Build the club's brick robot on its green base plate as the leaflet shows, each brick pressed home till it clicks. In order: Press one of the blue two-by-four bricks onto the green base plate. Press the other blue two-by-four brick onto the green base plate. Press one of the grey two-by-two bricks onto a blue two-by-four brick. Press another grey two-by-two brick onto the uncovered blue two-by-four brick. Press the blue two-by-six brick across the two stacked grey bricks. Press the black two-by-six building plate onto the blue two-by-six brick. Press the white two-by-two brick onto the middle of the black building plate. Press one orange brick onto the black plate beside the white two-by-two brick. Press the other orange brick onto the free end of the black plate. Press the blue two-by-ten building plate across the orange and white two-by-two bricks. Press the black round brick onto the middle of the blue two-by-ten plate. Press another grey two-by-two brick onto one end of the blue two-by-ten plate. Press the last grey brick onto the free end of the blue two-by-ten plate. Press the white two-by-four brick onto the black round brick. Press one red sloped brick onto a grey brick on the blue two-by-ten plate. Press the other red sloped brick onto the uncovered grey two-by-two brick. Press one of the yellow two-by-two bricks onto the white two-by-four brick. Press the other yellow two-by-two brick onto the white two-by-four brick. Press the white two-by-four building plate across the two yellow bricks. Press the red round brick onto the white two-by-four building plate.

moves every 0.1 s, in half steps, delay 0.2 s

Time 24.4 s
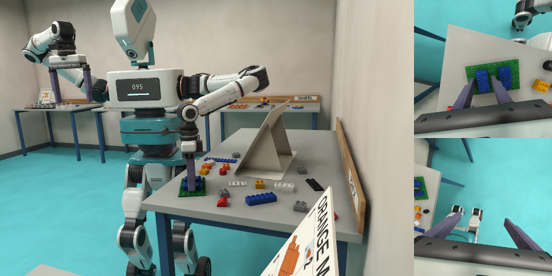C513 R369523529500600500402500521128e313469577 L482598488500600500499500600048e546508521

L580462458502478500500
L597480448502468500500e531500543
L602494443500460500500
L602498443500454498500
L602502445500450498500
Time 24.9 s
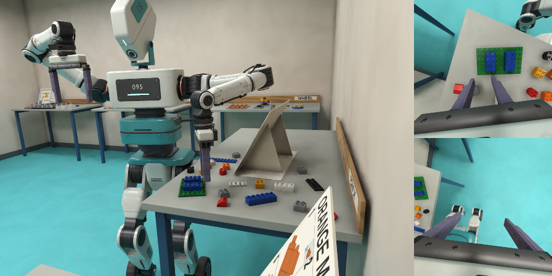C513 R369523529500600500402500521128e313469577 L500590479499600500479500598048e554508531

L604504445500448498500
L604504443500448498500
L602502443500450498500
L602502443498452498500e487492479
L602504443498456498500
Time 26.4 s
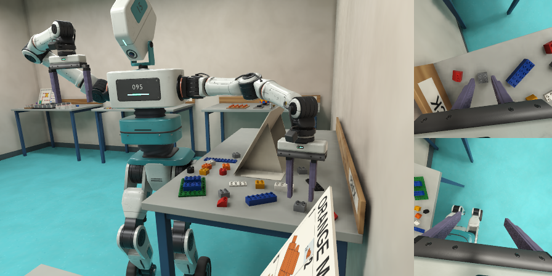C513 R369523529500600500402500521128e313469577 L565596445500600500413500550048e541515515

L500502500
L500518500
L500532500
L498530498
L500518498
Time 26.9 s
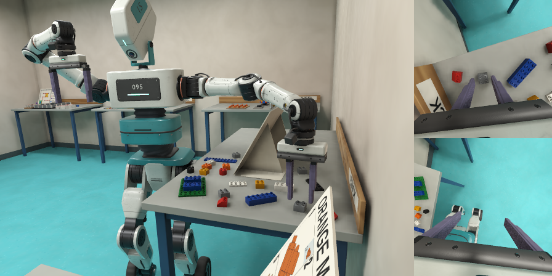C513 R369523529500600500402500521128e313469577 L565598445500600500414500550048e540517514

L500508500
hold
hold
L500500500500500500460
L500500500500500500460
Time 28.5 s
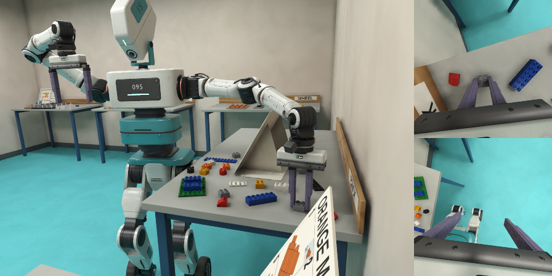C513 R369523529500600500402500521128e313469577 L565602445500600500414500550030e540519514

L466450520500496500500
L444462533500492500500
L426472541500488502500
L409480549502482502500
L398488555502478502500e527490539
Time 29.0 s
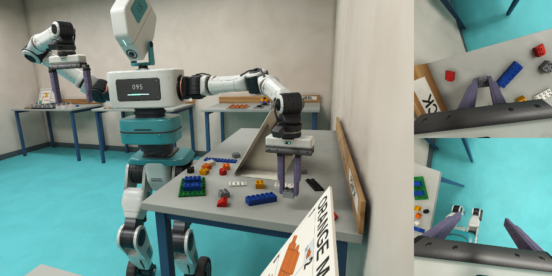C513 R369523529500600500402500521128e313469577 L553591451501600499411501545030e550510525

L396494555502476502500e517490528
L396496557502474502500
L396496557502472502500
L398496557500472502500
L396496555500474502500
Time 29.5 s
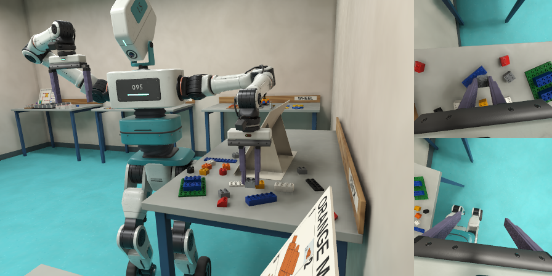C513 R369523529500600500402500521128e313469577 L525589466501600500403501523030e555509533

L396496555502476502500
L396496557502478502500e481482474
L398496557502482502500
L402500554502488502500
L415508546502492502500
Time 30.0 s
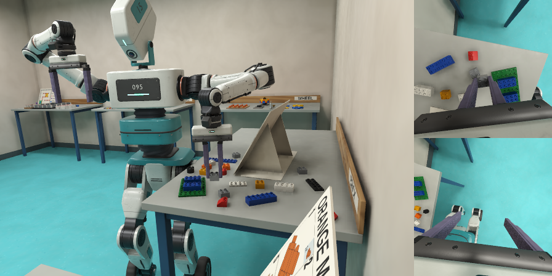C513 R369523529500600500402500521128e313469577 L497587481501600500400501502030e552506529

L438516534
L464520518
L487522508
L498520500
L500512500
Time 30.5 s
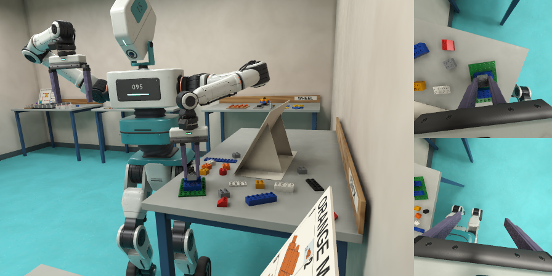C513 R369523529500600500402500521128e313469577 L482592489500600501400500498030e547505522

L500506500
hold
hold
hold
L500506498
L500510498
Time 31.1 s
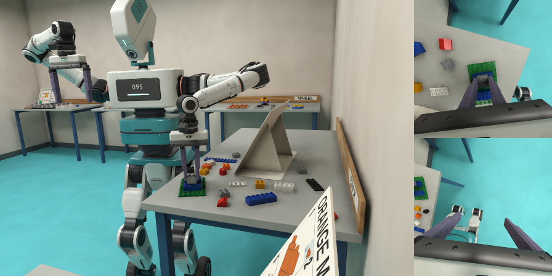C513 R369523529500600500402500521128e313469577 L482593489500600501400500498030e547506522

L502508498
hold
L500502500
L498502500
L498502502e500492500
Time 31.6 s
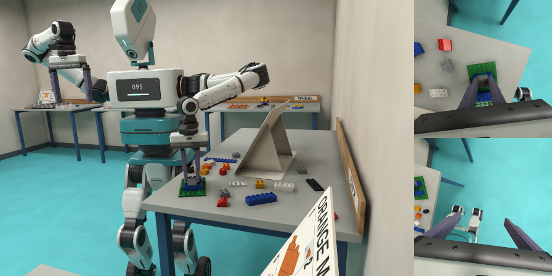C513 R369523529500600500402500521128e313469577 L482595488500600500400500498030e546506521

L498504504
L500512504
L500518500500500500500
L502518500
hold
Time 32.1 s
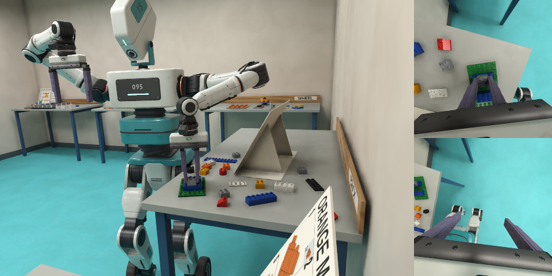C513 R369523529500600500402500521128e313469577 L482596488500600500400500499031e546505521

hold
L502506500
L502500500500500500518
hold
L500500500
hold
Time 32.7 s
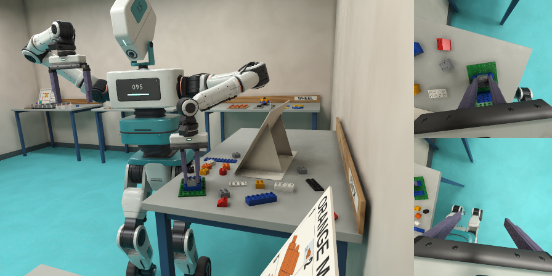C513 R369523529500600500402500521128e313469577 L482596488500600500400500499030e546506521

hold
hold
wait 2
R500522500500500500460 L500472500
R500542500500500500460 L502440500
R500530500500500500460 L514412500
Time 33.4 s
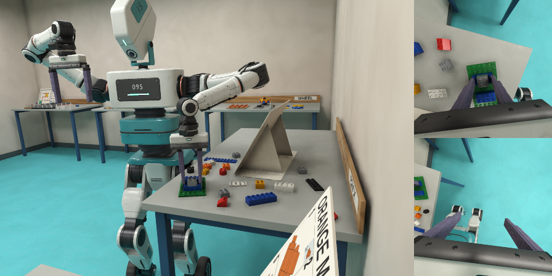C513 R369525529500600500402500521128e312469577 L482593488500600500400500499048e546505522

L532400500
L561406501
R500500500500500500460 L585422502
R500500500500500500460 L603442502
L613458501
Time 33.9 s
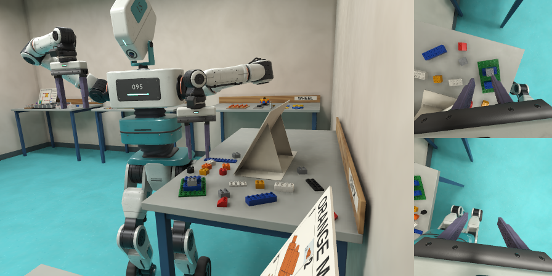C513 R369529529500600500402500521068e311471577 L494569489499600499400499499048e555504534

L619468502502502498500
L621470500
L621470500
L621472502
L621472502
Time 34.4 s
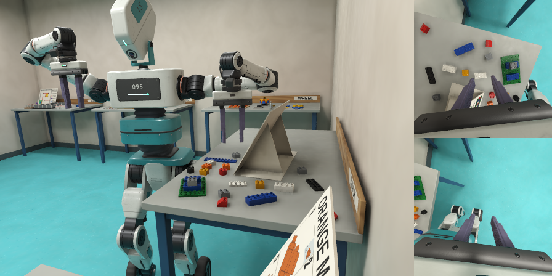C513 R369529529500600500402500521048e311471577 L529558489499600500400499500048e563514551

L615472500500502498500
L589480501
L563488501
Re500500502 L548490500e501488506
L546490501e501484506
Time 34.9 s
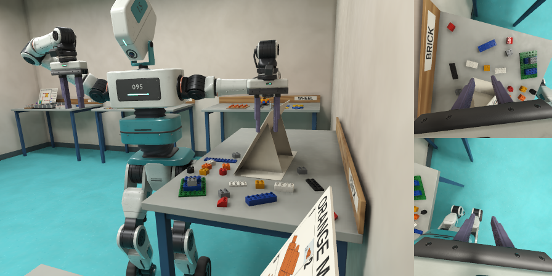C513 R369529529500600500402500521048e311471577 L552552490499600500400499501048e565517557

Re500498500 L548488500e501482506
Re500500502 L551484502e501482506
L555484504e498484504
R500500500e500498500 L557482505500502498500e500482504
Re500502500 L559482505e500478504
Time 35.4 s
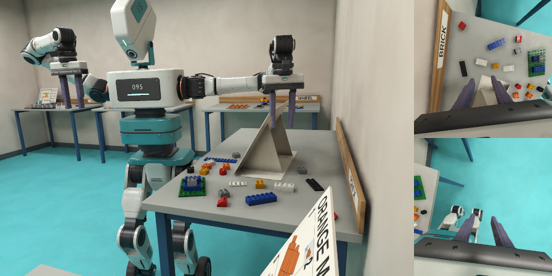C513 R369529529500600500402500521048e311470577 L565549490499600500400499501048e565513558

L566480512e498478502
L577472519e497472506
L580472531e498456520
L573484558500502498500e497430559
L558502582e491414592
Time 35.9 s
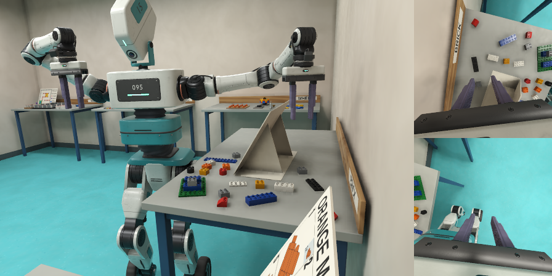C513 R369529529500600500402500521048e312471577 L587542497499600500400499502048e565506561

L531532593e486434604
L506560588500500500500
L496590567
L495608545
L497618525
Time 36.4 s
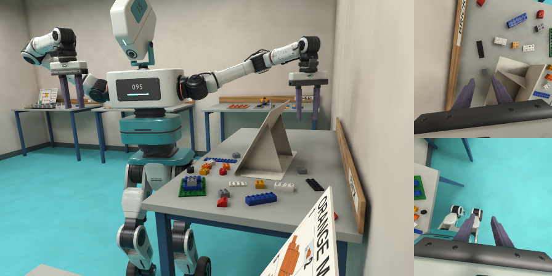C513 R369529529500600500402500521048e311470577 L592554517500600500400500503048e562493586

L499620512
L500618504
L500610500e510528485
L500584500
L500558500
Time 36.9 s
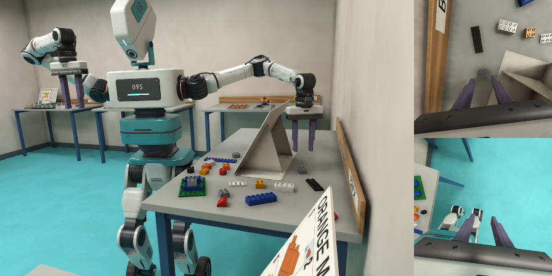C513 R369529529500600500402500521048e311470577 L592587521500600500400500502048e563498587

L500534500
L500516500
hold
L500500500
L500500500
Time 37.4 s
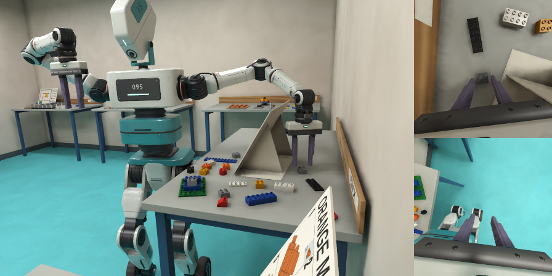C513 R369529529500600500402500521048e311470577 L592596521500600500400500502048e564500585

hold
L500502500500502500500
L500516500
L500532500500504500500
L500530500
L500520500
hold
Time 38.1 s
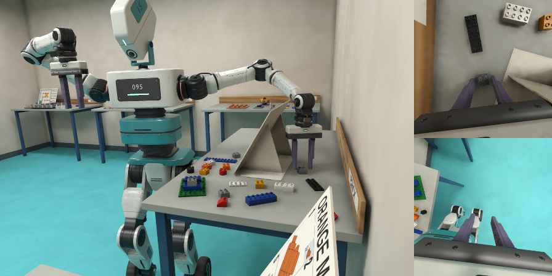C513 R369529529500600500402500521048e311470577 L592601521500600500400500505048e564501583

L500502500
L500500500500500500460
L500500500500500500460
L500500500500500500460
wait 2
L500500500500500500469
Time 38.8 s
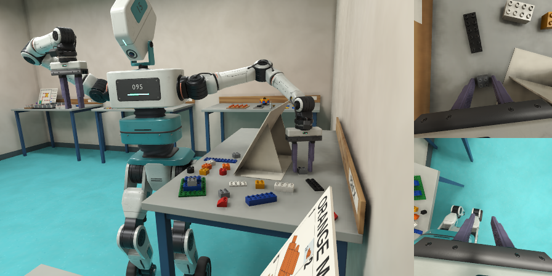C513 R369529529500600500402500521048e311470577 L592602521500600500400500505031e564501582

hold
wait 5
L500470498
L501442488
L499436454
L498444414e510526446
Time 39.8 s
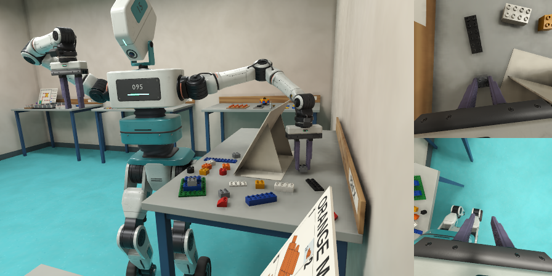C513 R369529529500600500402500521048e311470577 L592596520500600500400500505030e564500584

L499464389
L498484379500498500500
L493496376
L485500377
L457496392498498498500
